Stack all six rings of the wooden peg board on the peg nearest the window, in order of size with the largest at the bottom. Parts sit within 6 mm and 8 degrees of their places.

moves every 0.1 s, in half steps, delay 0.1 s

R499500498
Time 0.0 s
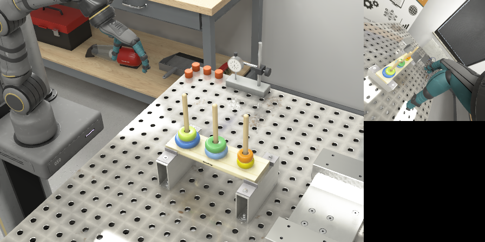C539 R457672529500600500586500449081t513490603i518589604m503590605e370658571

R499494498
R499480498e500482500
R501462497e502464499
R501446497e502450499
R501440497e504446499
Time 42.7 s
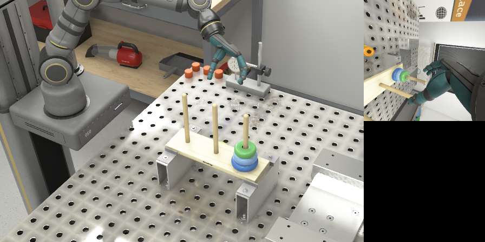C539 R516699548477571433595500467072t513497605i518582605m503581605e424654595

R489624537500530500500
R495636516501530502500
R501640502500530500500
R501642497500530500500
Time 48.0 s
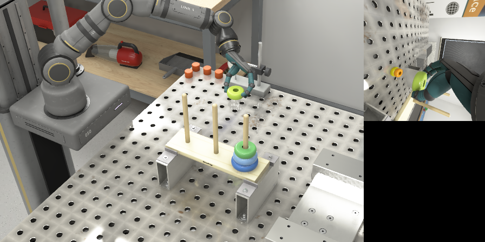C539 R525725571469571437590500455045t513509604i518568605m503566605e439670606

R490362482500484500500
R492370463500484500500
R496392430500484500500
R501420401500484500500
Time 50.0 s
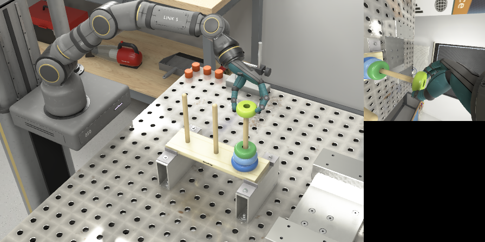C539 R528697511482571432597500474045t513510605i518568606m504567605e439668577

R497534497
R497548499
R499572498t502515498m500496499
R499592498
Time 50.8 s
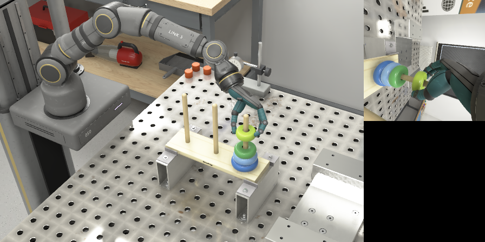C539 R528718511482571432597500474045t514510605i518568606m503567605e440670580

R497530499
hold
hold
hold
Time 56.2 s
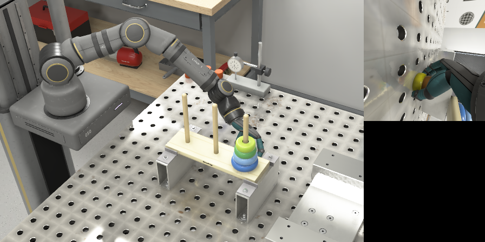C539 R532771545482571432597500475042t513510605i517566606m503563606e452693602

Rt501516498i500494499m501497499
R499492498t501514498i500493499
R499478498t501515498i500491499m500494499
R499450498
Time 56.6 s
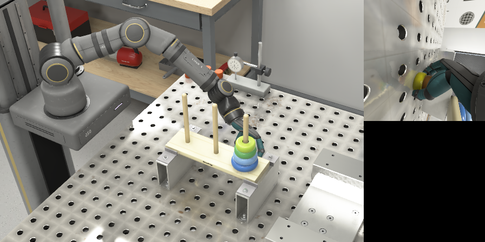C539 R532771545482571432597500475041t513512605i517567605m504565605e452693602

R497416499i500490499
R499386498
R499370498
R499362498
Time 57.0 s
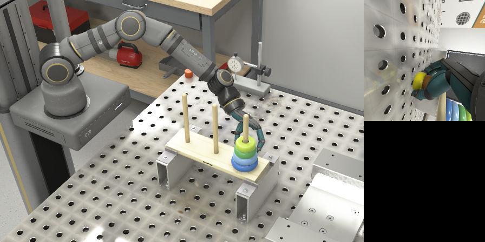C539 R532759545482571432597500475041t513512605i518566605m503564605e449685601

R497360499
R497358499
R499358498
R499358498
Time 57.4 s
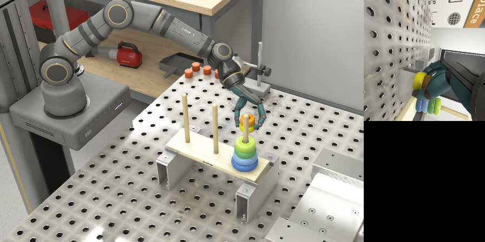C539 R532736545482571432597500475041t513512605i518566605m503564605e443672598

R499360496
R497360490
R497364478
R493378454
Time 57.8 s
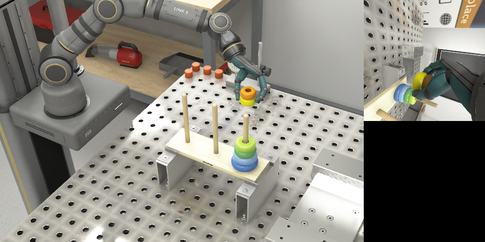C539 R532712544482571432597500475041t513512605i518566605m503564605e438665594

R490400423
R487430395
R486458374
R486486374
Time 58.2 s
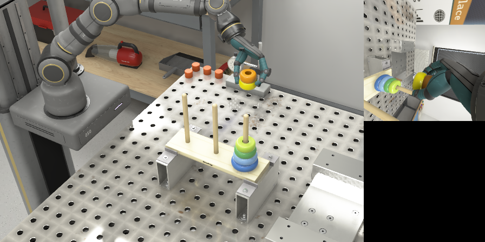C539 R531693534482571432597500475041t513512605i518566605m503564605e437665588

R486504385
R489522415
R493530447
R496530474
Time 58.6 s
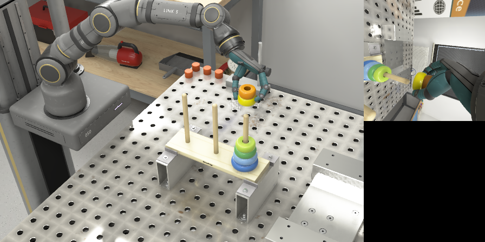C539 R529693514482571432597500475041t513512605i518566605m503564605e439668578

hold
R499508496
hold
hold
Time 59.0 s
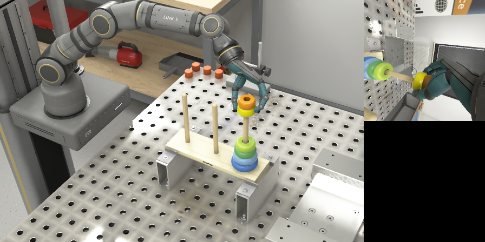C539 R528697511482571432597500475041t513512605i518566605m503564605e439668577

hold
R497508499
R495518497
R495528497
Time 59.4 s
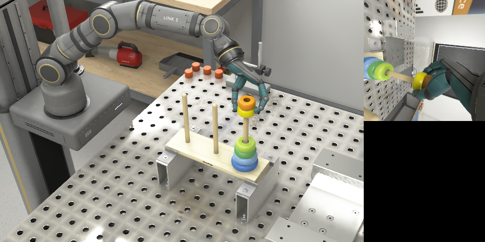C539 R528698511482571432597500475041t513512605i518566605m503564605e439668578

R497538499
R500552500
R500564500
R499576498
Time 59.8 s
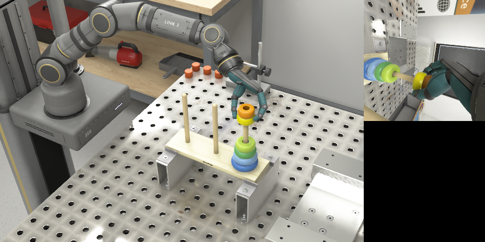C539 R528705511482571432597500475041t513512605i518566605m503564605e438668579

R499582498
R497570499
R498552501
R497528499
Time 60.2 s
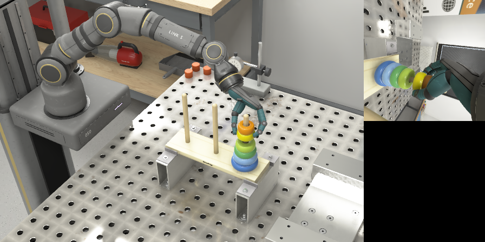C539 R528718511482571432597500475041t513512605i518566605m503564605e440670580

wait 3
R500500500t500511498i500493499m500496499
Rt500504500i500498500m500499500
R499502498t500499500i500501500m500501500
R499498498t500499500m500502500
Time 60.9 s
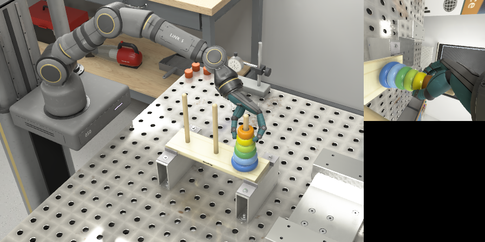C539 R528721511482571432597500475042t513511605i518567605m503565605e441670581

R499486498t500498500i500502500m500502500
R499468498t500498500i500503500m500503500
R499436498t500495500i500506500m500507500
R497408499t500490500i500510500m500512500
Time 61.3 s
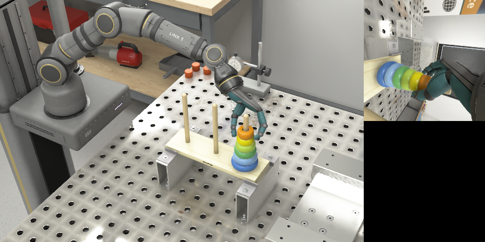C539 R528718511482571432597500475047t513509605i518569605m503567605e441670580

R494386500t500486500i500514500m500515500
R487382506t500484499i500513500m500517500
R464394518t500488498
R439410532i500506499
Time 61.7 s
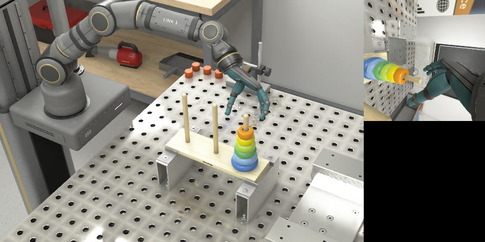C539 R527699512482571432597500475079t513493604i518585605m503585606e438667579

R417428548
R402438555t500499500
R399448558
R404454554
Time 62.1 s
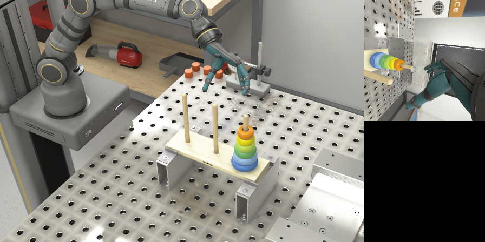C539 R513687520483571431597499475081t513489603i518588605m503589606e425655584

R423464542
R446476528
R470488516
hold
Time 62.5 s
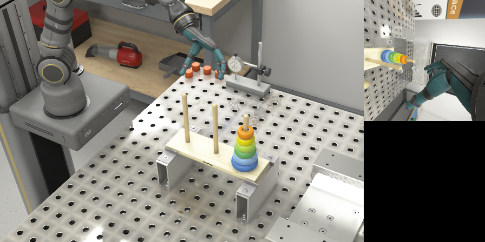C539 R501681527483571432597499475081t513489603i518588605m503589606e409648588

R496498501
hold
hold
hold
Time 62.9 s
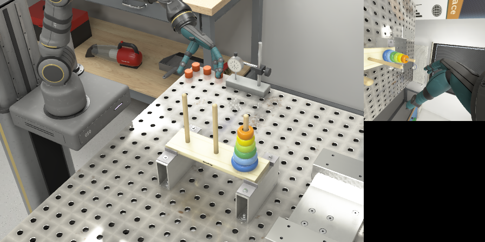C539 R500680528482571432597500475081t513489603i518588605m503589606e408647588

hold
hold
hold
hold
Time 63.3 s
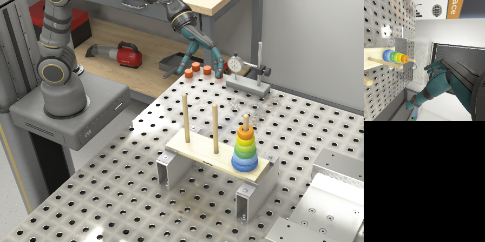C539 R500680528482571432597500475081t513489603i518588605m503589606e408647588

hold
hold
hold
hold
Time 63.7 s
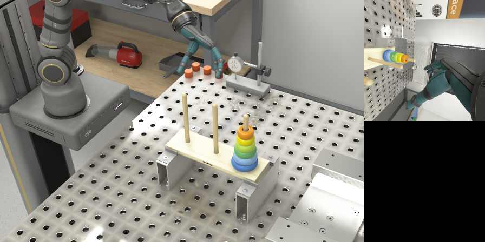C539 R500680528482571432597500475081t513489603i518588605m503589606e408647588

done
